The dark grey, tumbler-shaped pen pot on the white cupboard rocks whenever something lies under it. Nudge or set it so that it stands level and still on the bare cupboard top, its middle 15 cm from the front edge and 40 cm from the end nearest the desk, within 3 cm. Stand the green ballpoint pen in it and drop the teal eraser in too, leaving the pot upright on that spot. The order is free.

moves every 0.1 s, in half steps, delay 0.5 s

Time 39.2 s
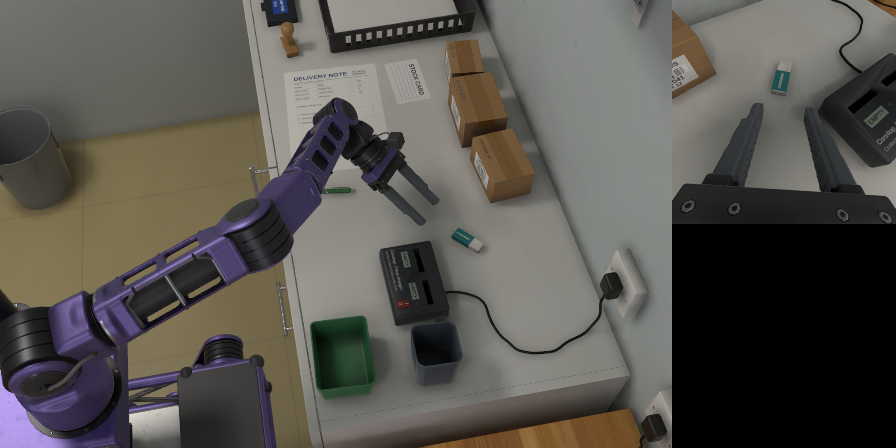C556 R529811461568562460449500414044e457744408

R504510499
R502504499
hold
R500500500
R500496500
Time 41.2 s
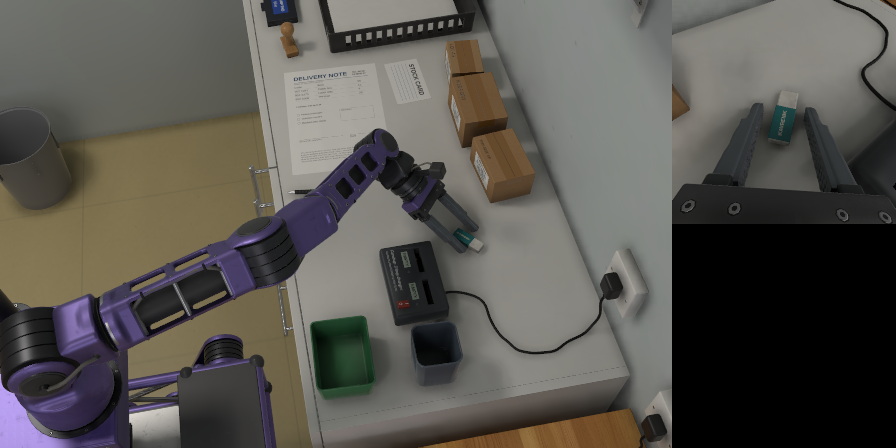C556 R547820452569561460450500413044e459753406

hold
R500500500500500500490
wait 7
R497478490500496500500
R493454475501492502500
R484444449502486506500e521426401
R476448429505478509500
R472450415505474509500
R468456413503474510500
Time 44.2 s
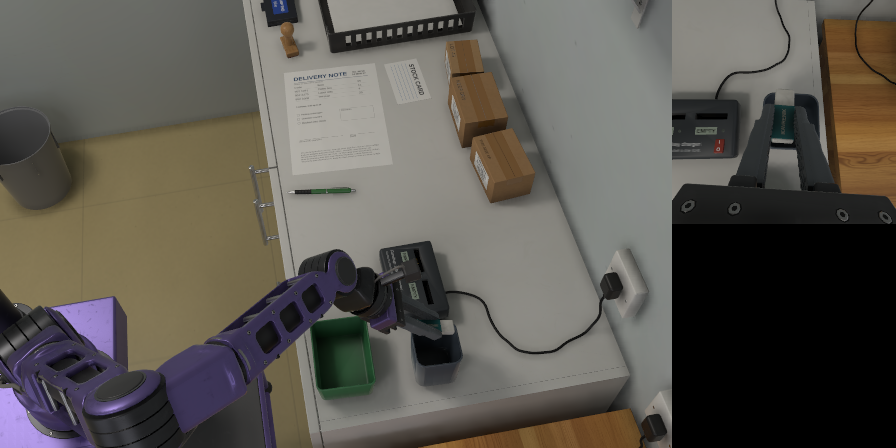C556 R525788390564577507511500401021e433706322

R513538507
R509544505
R504538502
R500534500
R500530500e512522496
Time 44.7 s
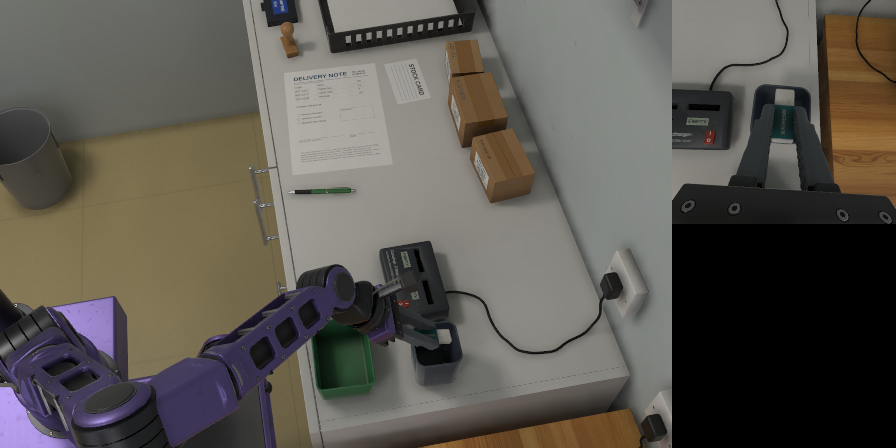C556 R524789388563577509513500401021e431706320

R499518498e508518494
hold
hold
R500500500
R500500500498500501510
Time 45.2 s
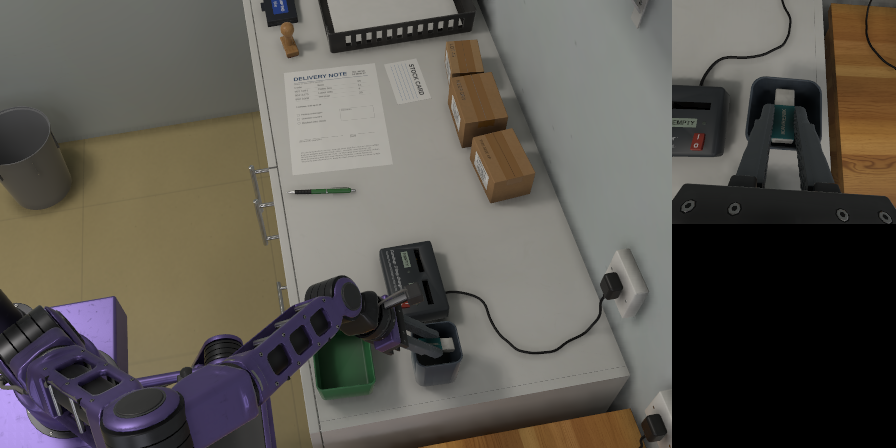C556 R526800389563577509513500401021e437712321

R500500500498500501507
R500500500500500500500
hold
hold
hold
R498496501
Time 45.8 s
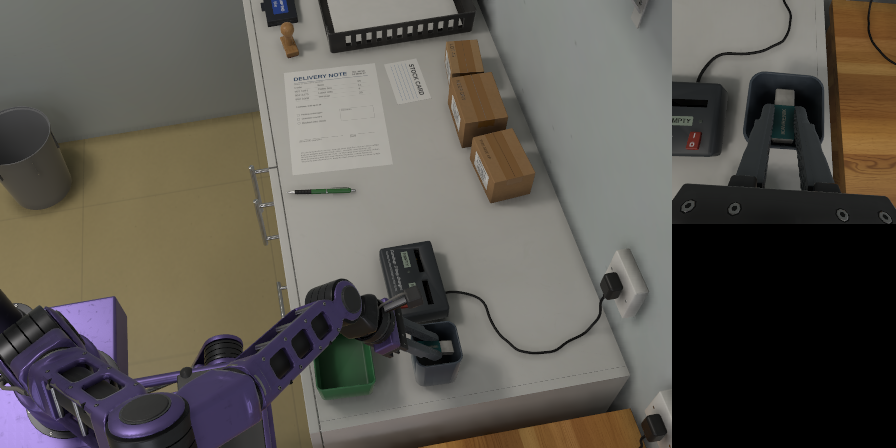C556 R526802389563577509513500401021e438714320

R493478498
R488456492500500497500
R490446472504500486500
R496452457508500478500
R503480459508500478500
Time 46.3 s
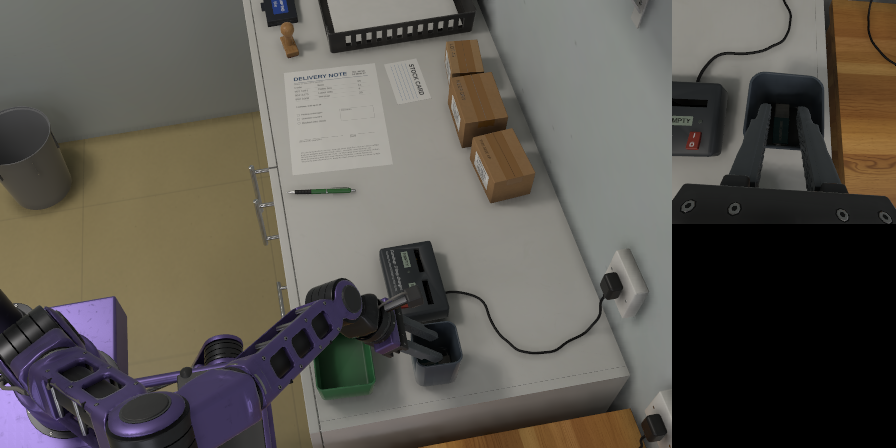C556 R526802389563577508513500401028e438714320

R510506474506500485500
R509512485504500492500
R503504495
hold
hold
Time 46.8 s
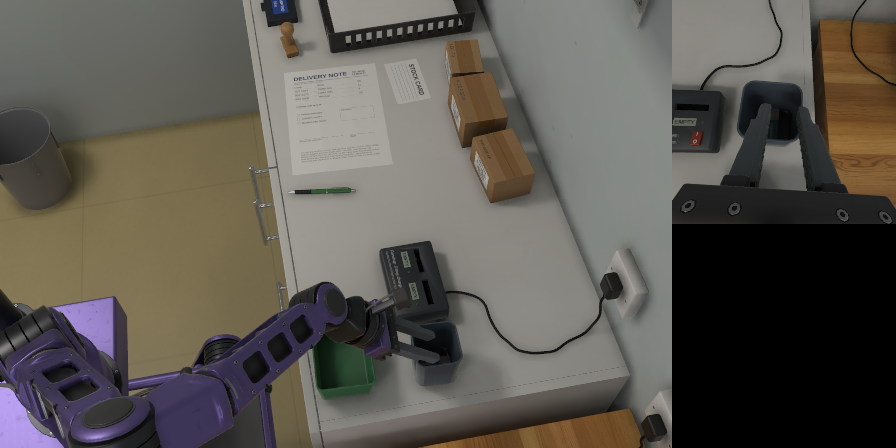C556 R524791383570571511513502401028e429709315

R510518500
R520536502e527538496
R522540502
R518534503
R513526500
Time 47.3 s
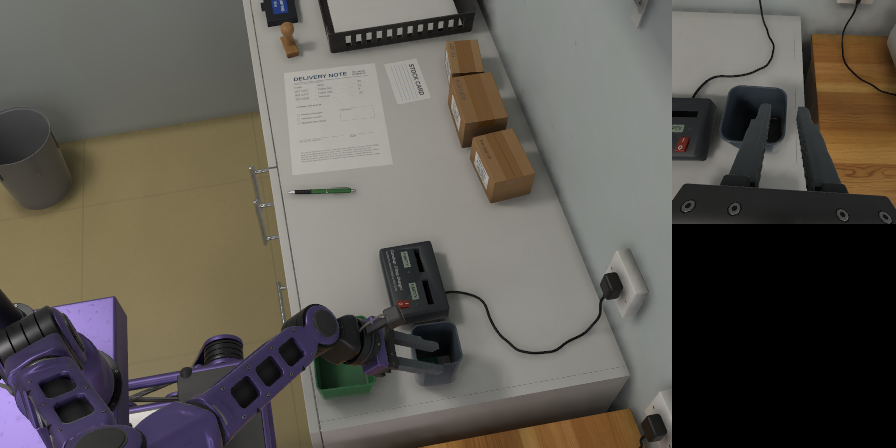C556 R526792380575565513513504401028e427713310

R508518501
R504510502
hold
hold
hold
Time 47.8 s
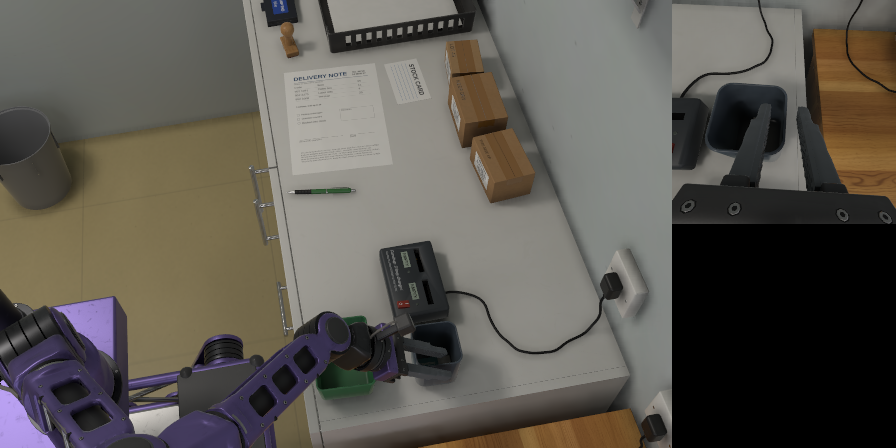C556 R530800380575565513513504401028e433721310

R500498500500500500472
hold
hold
hold
hold
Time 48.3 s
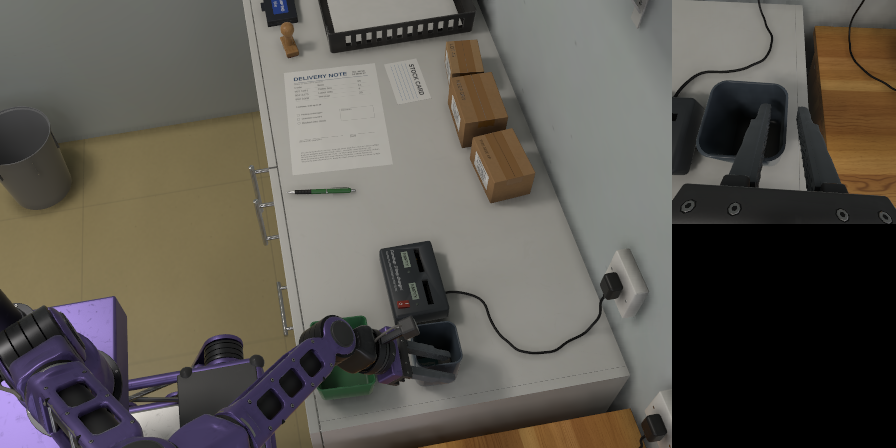C556 R531803380575565513513504401028e434723310

hold
R498474501
R496448511
R485438538
R476444569e505460537
R469458586e520472543
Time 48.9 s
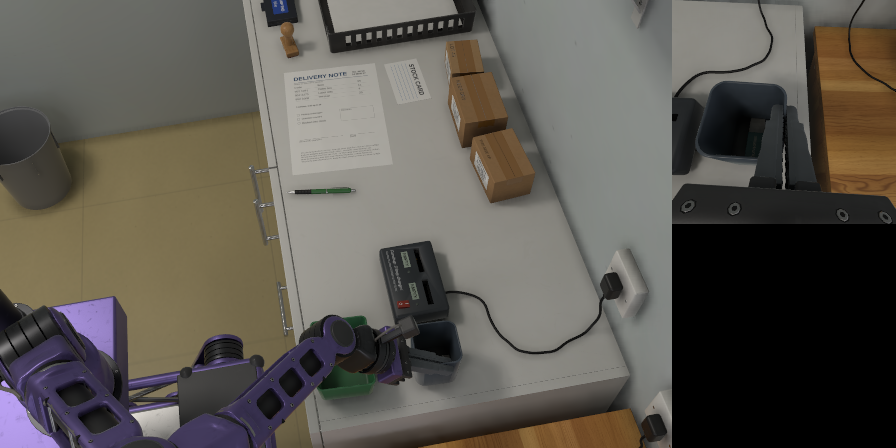C556 R531802380575565513513504401002e434723310

R466474594e530482550
R464484599e535488556
R464492599e539494561
R464496599e541498564
R462498600e541500570
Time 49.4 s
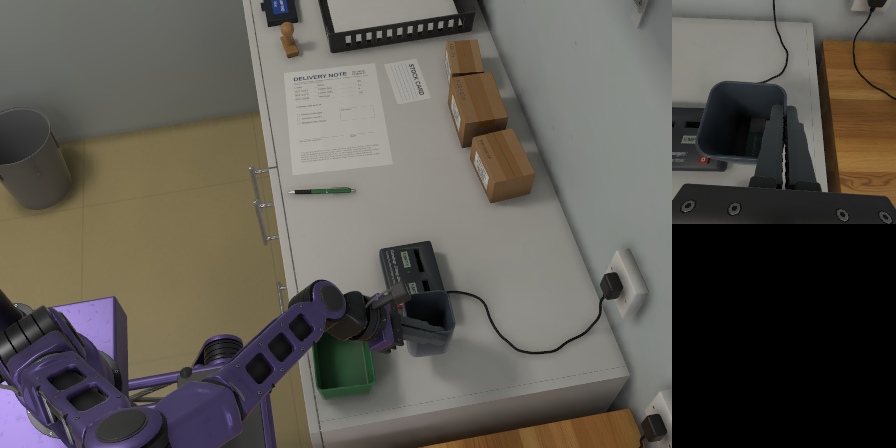C556 R527790391575565513513504401002e433713315

R462500600e540504575
R464504599e538506579
R464510599e538512585
R464516599e535518588
R466528594e533526589
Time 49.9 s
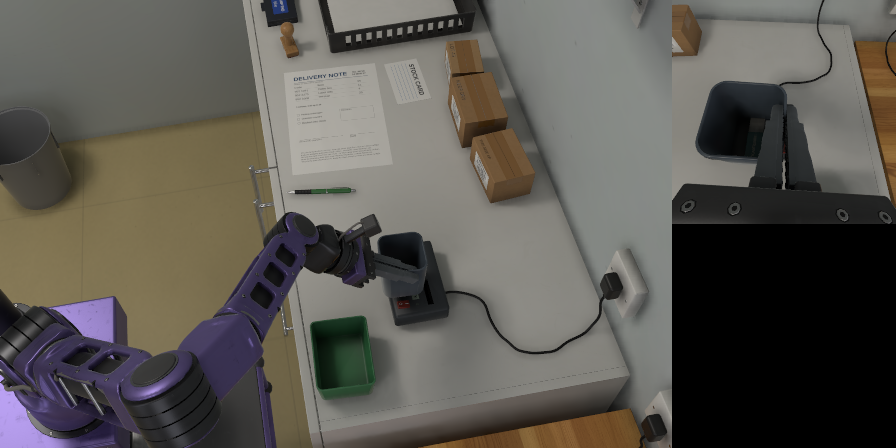C556 R517787418575565512513503401002e442710331

R468540585e531534583
R478550559
R488554530
R496542511
R498526504
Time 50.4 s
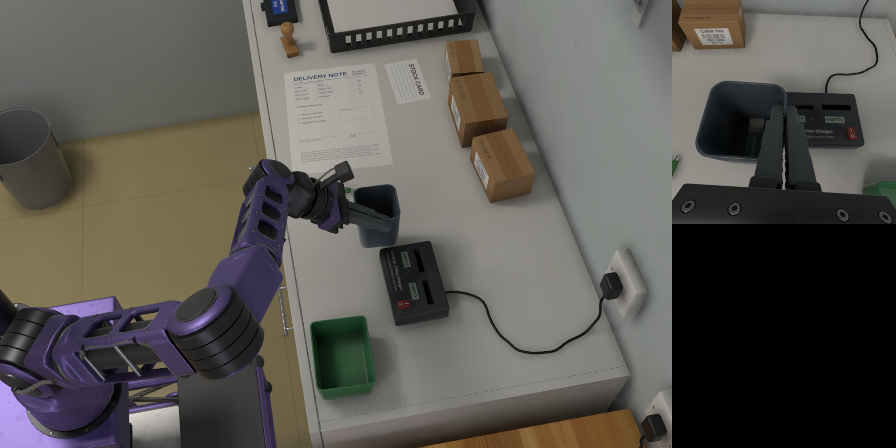C556 R507790445575565512513503401002e453713353

R500512500
hold
hold
R500502500500500500528
hold
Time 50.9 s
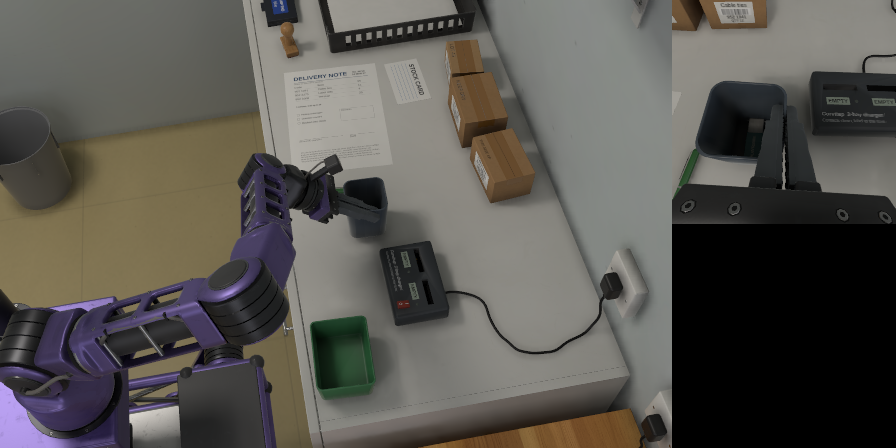C556 R502802456575565512513503401002e459721368

hold
hold
hold
hold
R492474499
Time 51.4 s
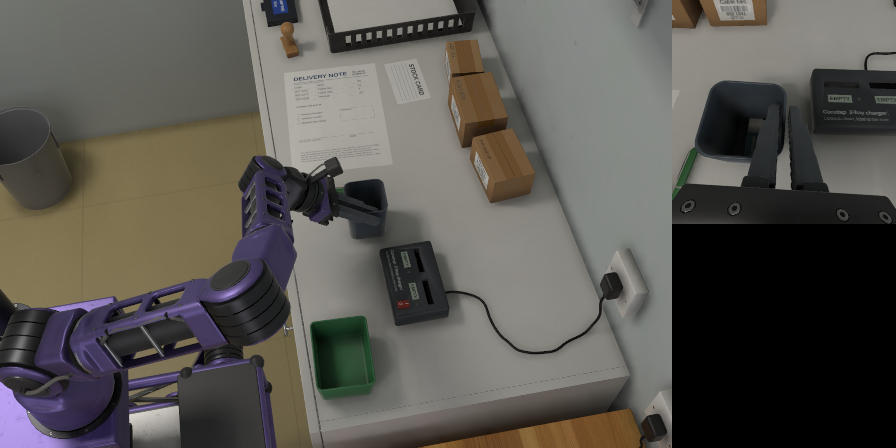C556 R502803456575565512513503401016e460722369

R482448499
R465436508499504498500e481462505
R448440521497506500500e483466524
R431468538498506501500
R425502550500506500500
R426532557497506500500
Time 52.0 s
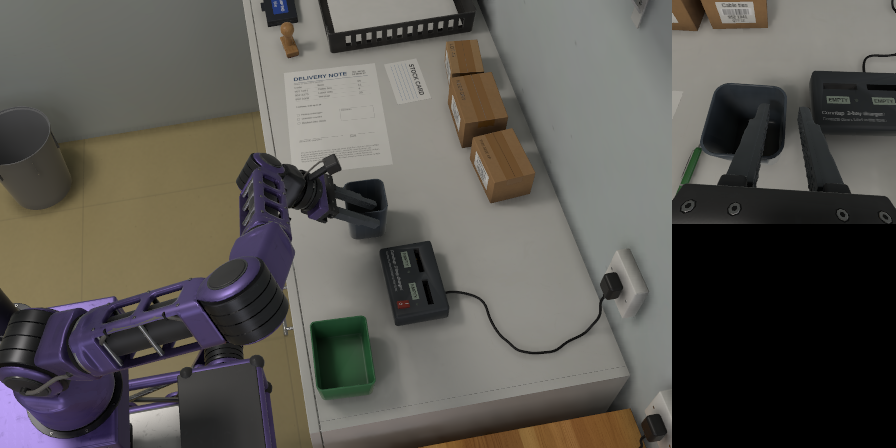C556 R501799456575565512513504401030e459721368

R430546557497508500500
R433552557499508498500
R436556554499506498500e494550592
R439556555498506501500e491554587
R445554550498506501500e486550581
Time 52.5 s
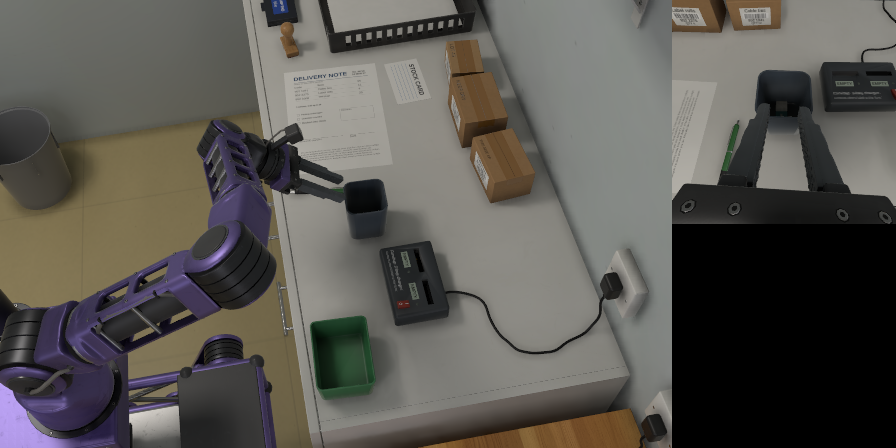C556 R484791465575565508509503400030e455714378

R459546538
R476538524
R489520512500500500500
hold
R500500500
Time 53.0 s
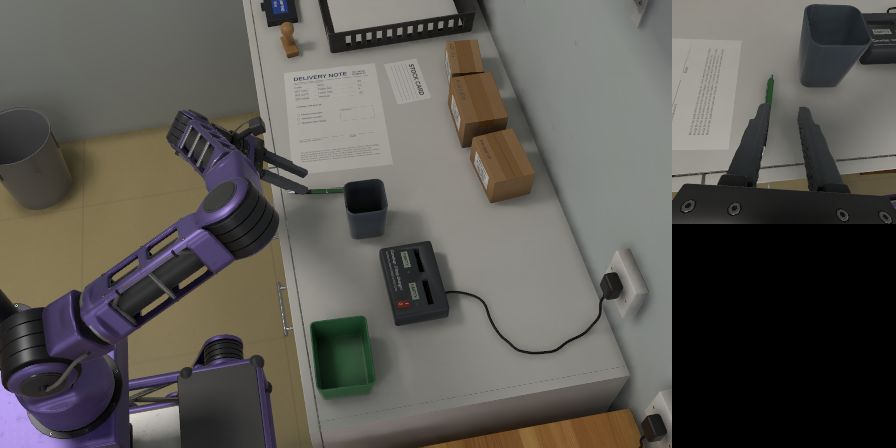C556 R466806480576565502502500400030e454726404

hold
R503502500
R507514499
R513528500
R513530500
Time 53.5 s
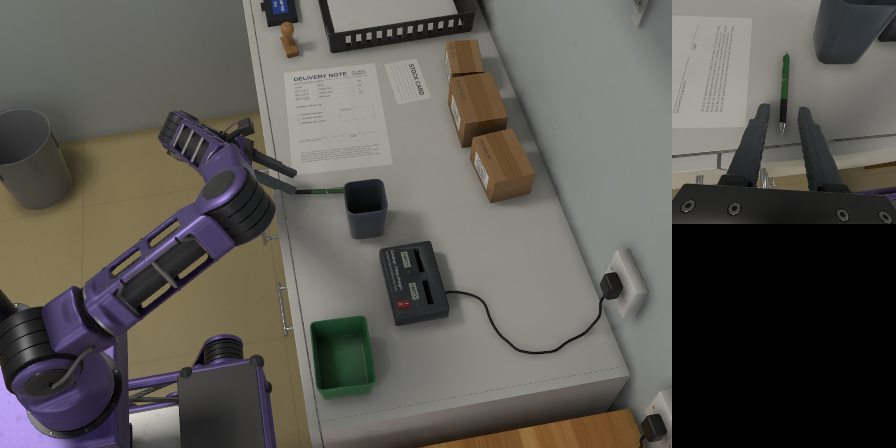C556 R462813484576565501501500400030e451732414

R510526500
R508520501
R508514501
R504508499
hold
hold
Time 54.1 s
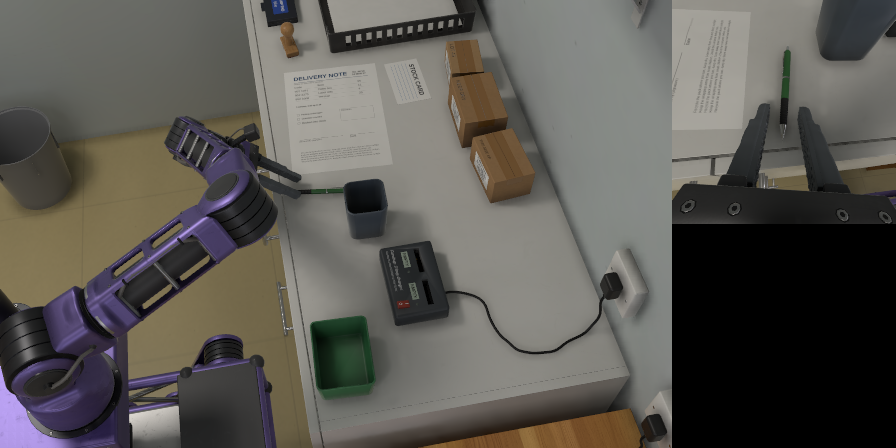C556 R464817484576565501501500400030e452735414

R503502500500500500470
R503500500
hold
R500498500
hold
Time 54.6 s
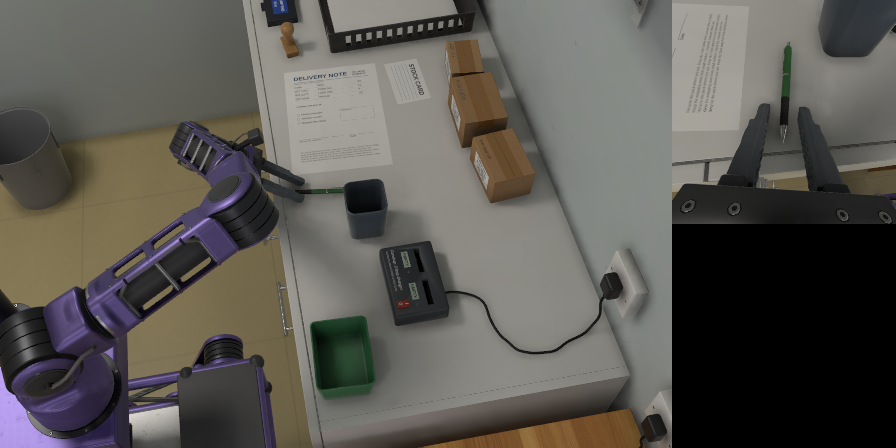C556 R465820484576565501501500400030e452737415

hold
hold
hold
R500474500496494501500
R500446500489488499500
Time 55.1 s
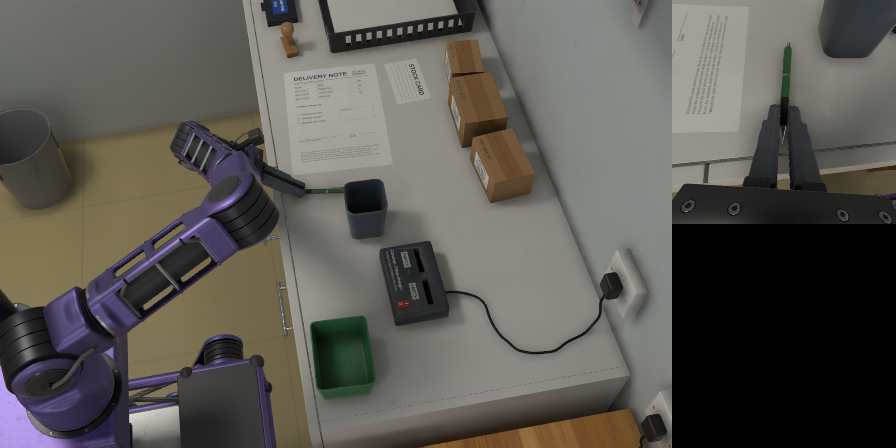C556 R465820484576565501501500400008e452736415

R502432499470470498500e492450481
R504434499451450496500
R506438498442440492500
R505442496440438492500
R509446492438438491500
R511446491439438488500e481444464
R513448487437440486500e481448461
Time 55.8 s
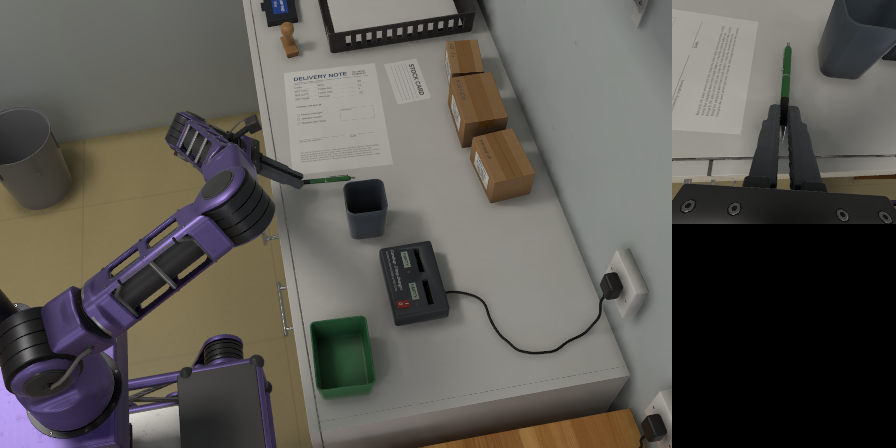C556 R465810484576565503513489402008e451729412

R514450486439440485500e478444456
R517450483439440485500e475444453
R521454478438440483500e473446450
R524456476438440481500e469448448
R524460473440440479500e466450448
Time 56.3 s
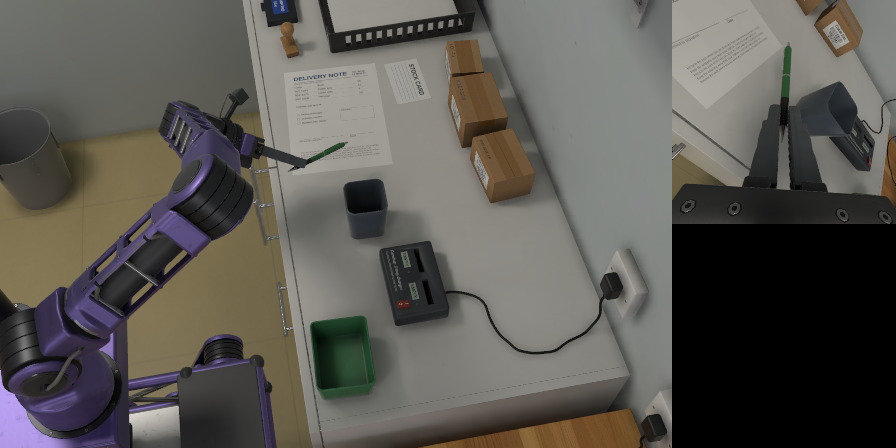C556 R468794483578562512557439445008e446711403

R526462471438442478500e464454449
R527464470439442475500
R529468469439442475500
R530470468440442474500
R529472466441442471500e450464461
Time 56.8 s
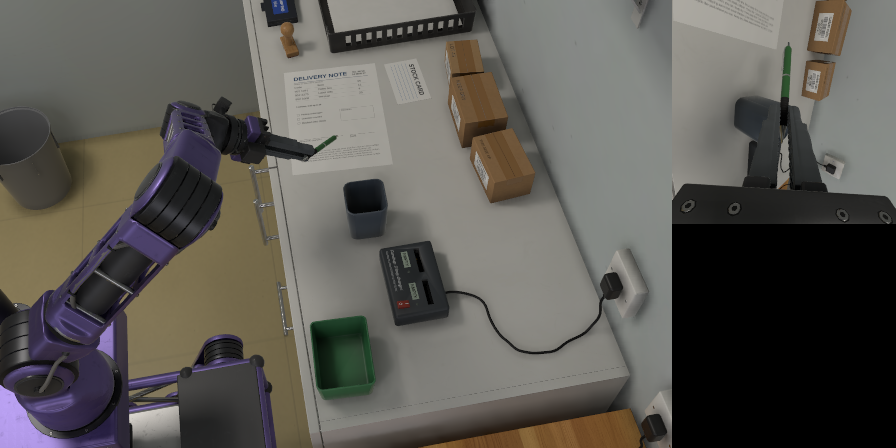C556 R473781478578559522555419523008e439697390

R531472465439444469500e450468466
R532476464441444468500
R534482462444446468500
R531490462451454471500
R528500467463464476500
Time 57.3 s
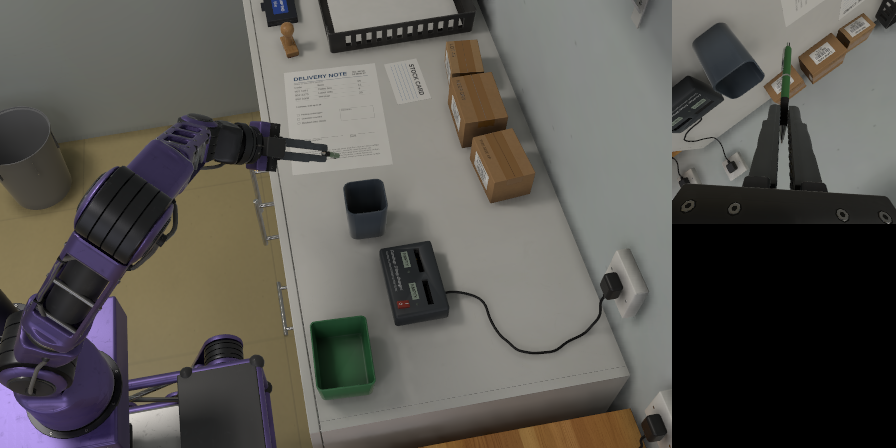C556 R480772469576556533506444583008e427684377

R518502481480480488500
hold
R500500500499500498500
hold
R500500500
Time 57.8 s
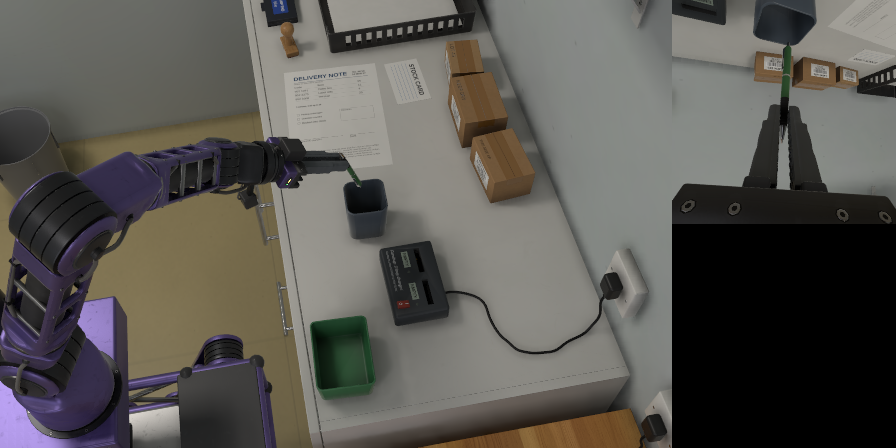C556 R489766459573554542451498587008e414677370

R500504500
R500528500
R500556500e568534492
R503582500e593552491
R501594502e598564498
